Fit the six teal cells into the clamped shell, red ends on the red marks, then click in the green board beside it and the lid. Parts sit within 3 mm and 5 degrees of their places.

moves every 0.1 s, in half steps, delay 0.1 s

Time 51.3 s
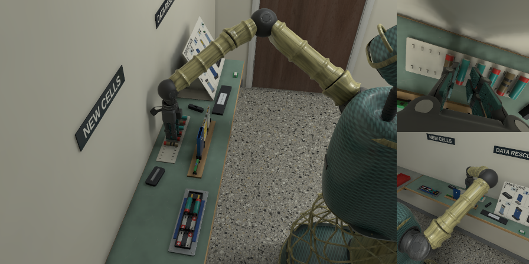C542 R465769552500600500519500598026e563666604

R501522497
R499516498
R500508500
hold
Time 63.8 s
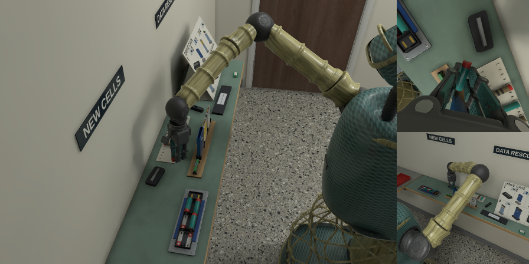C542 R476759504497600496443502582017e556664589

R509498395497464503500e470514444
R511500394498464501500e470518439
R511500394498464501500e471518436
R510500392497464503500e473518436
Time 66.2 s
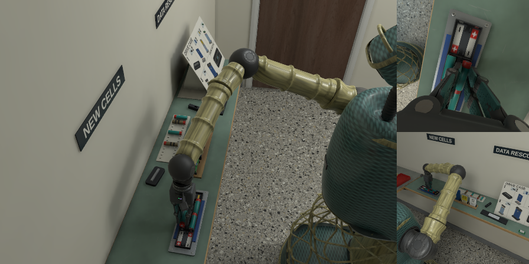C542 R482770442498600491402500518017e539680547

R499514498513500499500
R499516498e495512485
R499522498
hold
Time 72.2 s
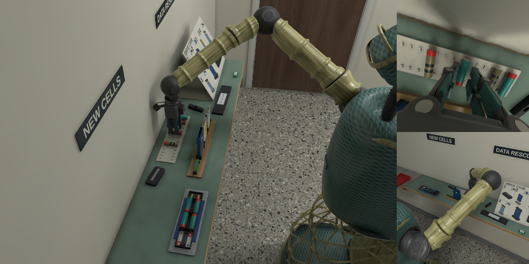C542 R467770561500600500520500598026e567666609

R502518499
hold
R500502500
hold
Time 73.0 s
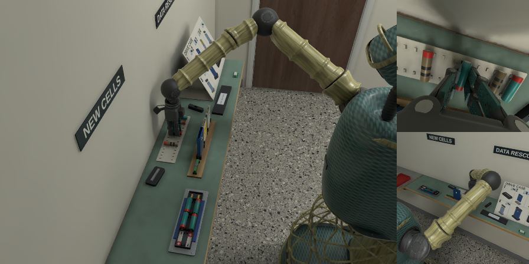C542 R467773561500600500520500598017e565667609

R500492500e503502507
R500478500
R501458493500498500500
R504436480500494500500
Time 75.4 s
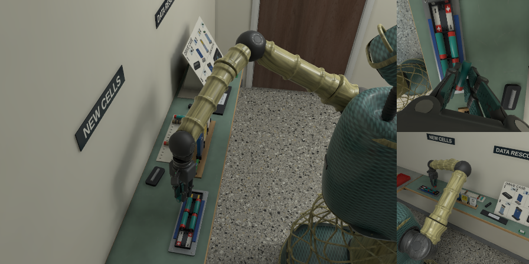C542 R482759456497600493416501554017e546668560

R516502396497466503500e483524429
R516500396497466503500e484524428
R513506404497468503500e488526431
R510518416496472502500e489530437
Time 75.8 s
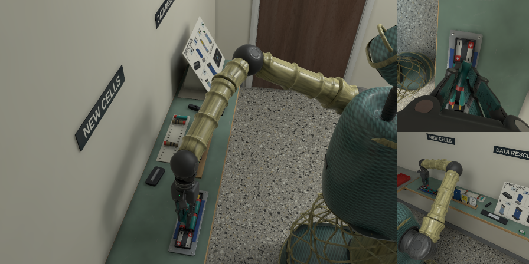C542 R485759433498600491405501531017e542673543

R508528441498482501500e488532455
R505530472499492503500
R501526493
hold
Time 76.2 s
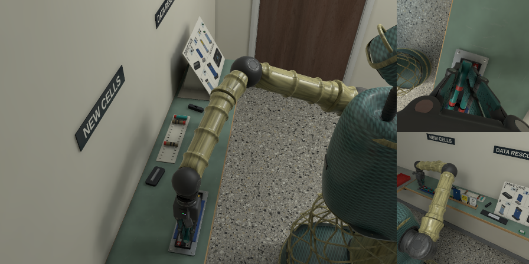C542 R486765423498600490402500519017e540679533

hold
hold
hold
R503508501499498498500
R503516501
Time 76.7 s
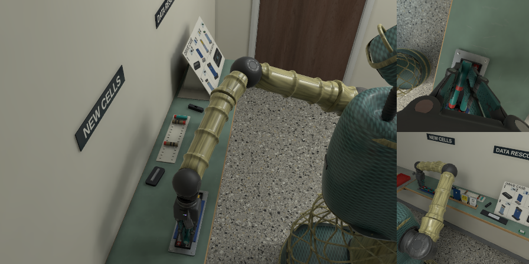C542 R486766423498599490402499519017e540680533

R503516501
R501512502
R502508504
R501506506502500499500
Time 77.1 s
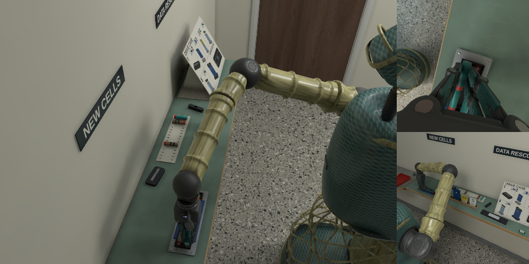C542 R487769423498599490402500518017e539681533

R500506504508500498500
R500508500514500498500
R502514499514500498500
R501514497510500498500
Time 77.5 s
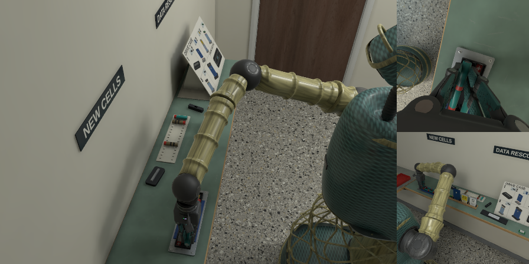C542 R487771423500600495402500518017e539681529

R499514498504500500500
R500518500
R498520501
hold
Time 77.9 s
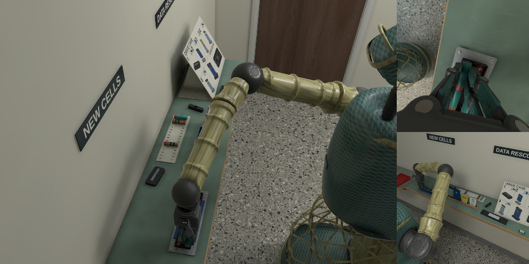C542 R487772423500600500402500518017e540682525

hold
R500510500e495510504
R500500500500500500510
R500498500499500498504
R500496500
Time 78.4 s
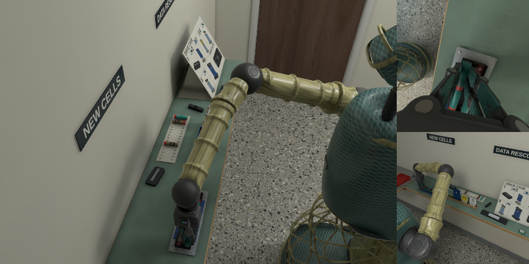C542 R487772423500600500402500518018e540682526

R500484500500500500500
R499468503
R497448517500506500500
R493438538500512500504e510466537
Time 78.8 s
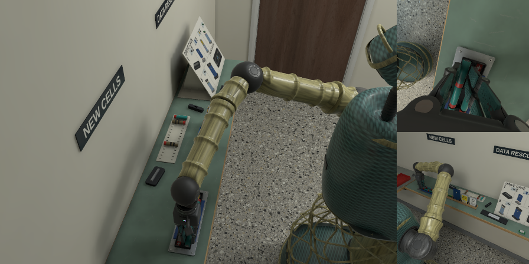C542 R487768423500600500402500518021e540680526

R488456569500518500500e507470563
R483482593500524500500e507474578
R482496605500528500500e509476582
R483498607500530500500e511480581
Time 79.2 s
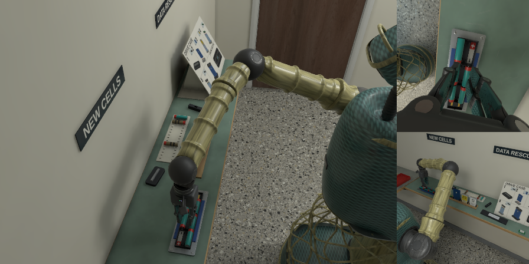C542 R484759437500600500405500532025e542673538

R482498605502528499500e514482577
R481500603501528497500e514486573
R482502605501528497500e516486572
R484500604500528500500e519486570
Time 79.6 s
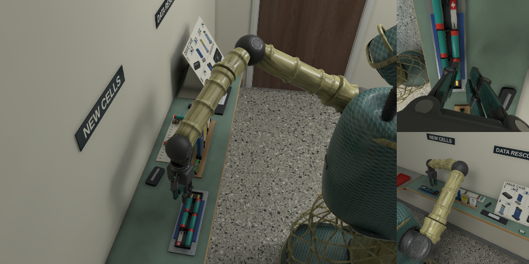C542 R480759461500600500415500552025e545669556

R484498604501528502500e521486570
R486498603502528499500e522488567
R487500605502528499500e524490566
R488500607502530499500e526492565
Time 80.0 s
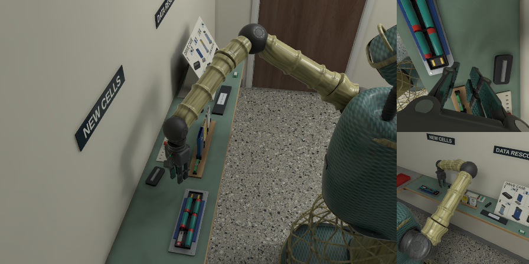C542 R476759484500600500428500569025e549666572

R489498606500530500500e528490562
R491498605500528500500e528492562
R493500604502528499500e529496559
R493500604502528499500e530496556
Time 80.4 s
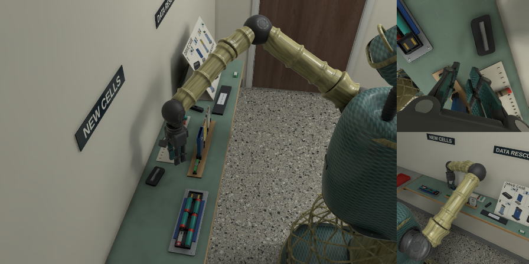C542 R474759510500600499448501585025e557664591

R495500604502528499500e532496556
R497498605500528500500e533496557
R500500606500528500500e534496555
R500500606502528499500e535498552
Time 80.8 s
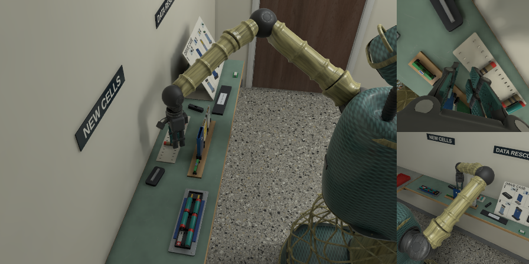C542 R472759531500600499465501594025e563664601

R502498605502530499500e536500550
R502500605502530499500e535502548
R502500605502528499500e534502546
R500500606503528501500e533502544
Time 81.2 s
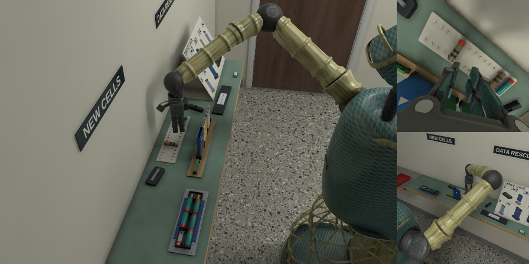C542 R472759555500600499487501599025e570664612

R501498607503528501500e534504541
R501500603500528500500e531508539
R502512591500524500500e524512533
R501524574502520499500e514514526
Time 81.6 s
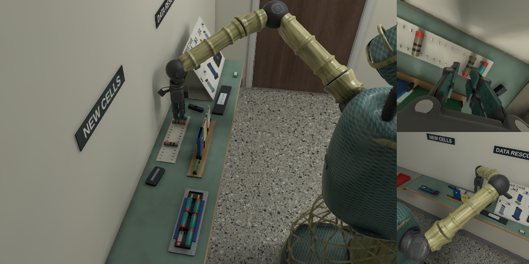C542 R472759581500600499511501599025e579666624

R500532544502512499500
R500530515
R501520502
hold
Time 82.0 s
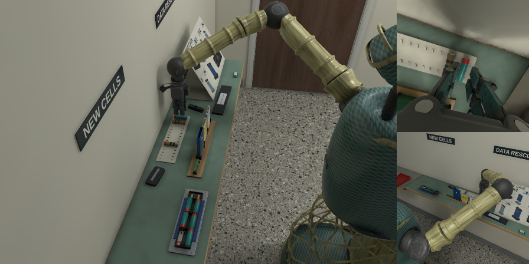C542 R472765589500600500518500598025e579668626

R501498497500502500500
hold
hold
hold
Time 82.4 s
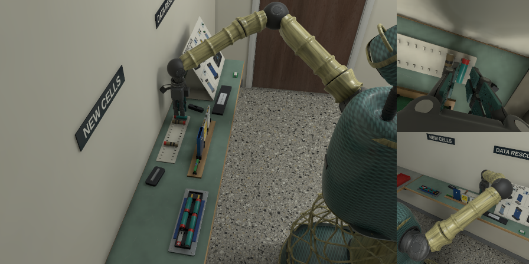C542 R472766589500600500519500598025e579668626

hold
hold
R501498497
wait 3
R500508500
R502516499
R502524499
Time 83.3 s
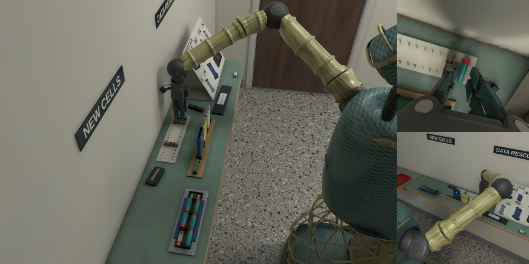C542 R473766589500600500519500598025e579668626

R500526500
R500522500
R502518499
R502510499
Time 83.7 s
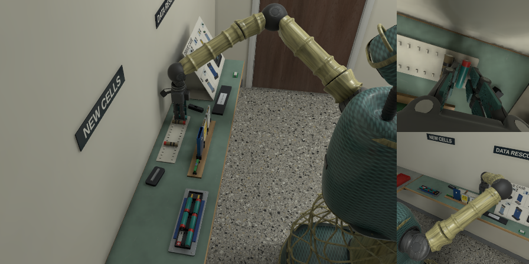C542 R473772589500600500519500598025e578670626

hold
hold
R499498498501500502483
Re502504504
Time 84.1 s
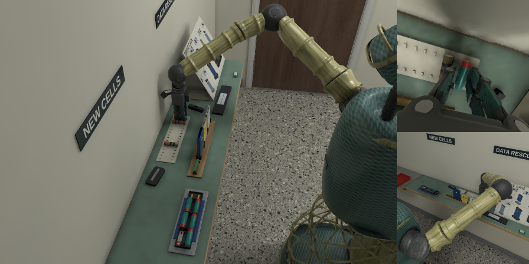C542 R473773589500600500519500598025e577671626

R500500500500500500500
R500500500
R500492500
R500478500
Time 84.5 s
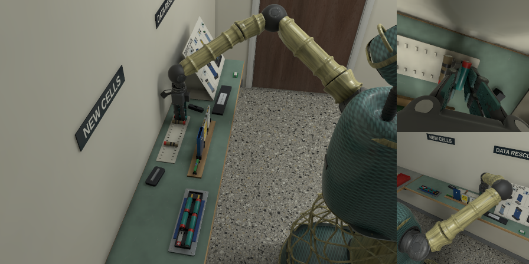C542 R473773589500600500519500598017e578671626

R501456493500498500500
R502434479500496500500e512474492
R501436453500488500500e504476485
R502458422500478500500e490480474
